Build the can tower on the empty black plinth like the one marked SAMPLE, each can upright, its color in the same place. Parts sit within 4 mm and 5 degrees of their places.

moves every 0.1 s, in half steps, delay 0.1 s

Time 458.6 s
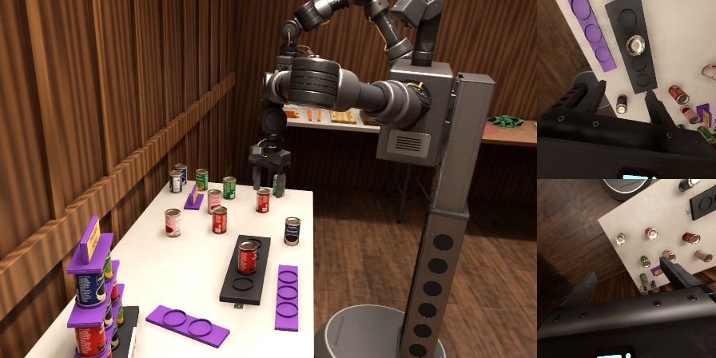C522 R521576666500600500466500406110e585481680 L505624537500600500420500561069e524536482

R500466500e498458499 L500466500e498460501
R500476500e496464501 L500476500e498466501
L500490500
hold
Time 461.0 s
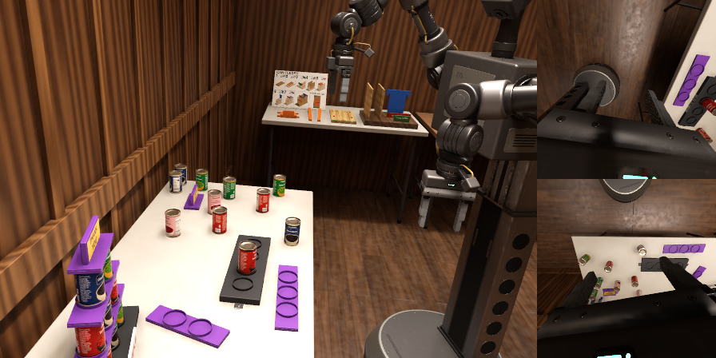C522 R558568599499600500515500401110e606474641 L606617478499600500401499515069e647530439

B516500504
B526500507
B534500510
B542500513
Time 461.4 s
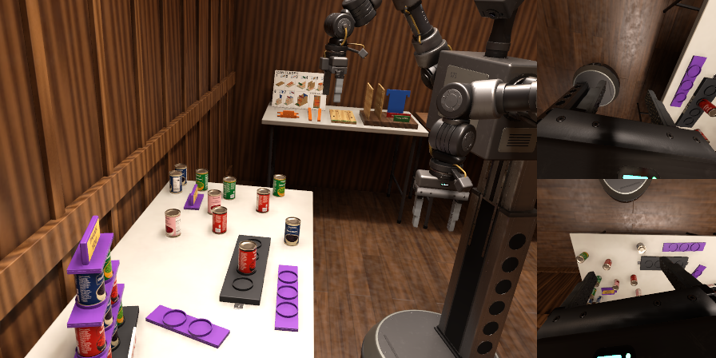C522 R550569598500600500516500401110e596474639 L598617476500600500401500515069e639530437

B550500515
B557501516
B563501517
B568501517
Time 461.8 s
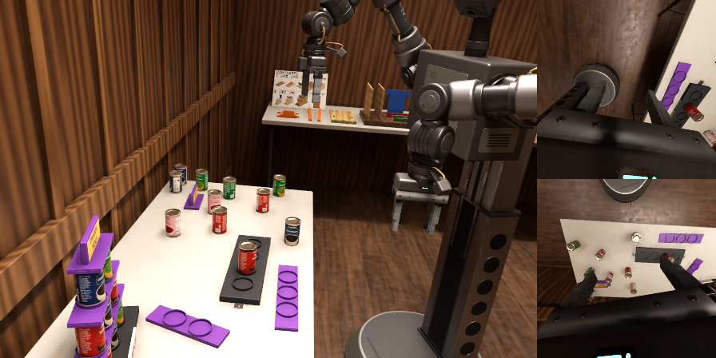C522 R529569588500600500520500402110e572474631 L582618469500600500401500511069e623530431

B570501517
B572501518
B574501518
B574501518
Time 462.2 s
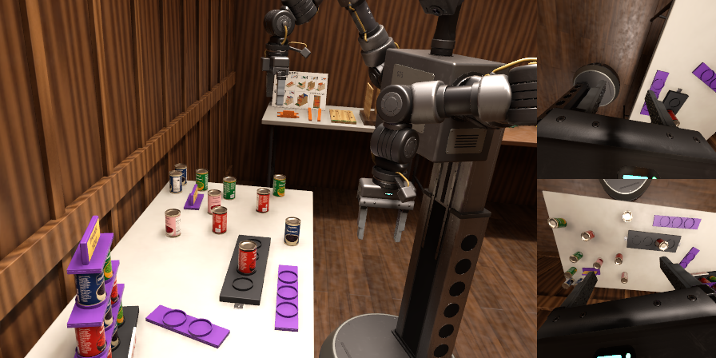C522 R500569575500600500524500403110e541474620 L559618459500600500400500506069e602530423

B571501518
B569501517
B564501516
B559501515
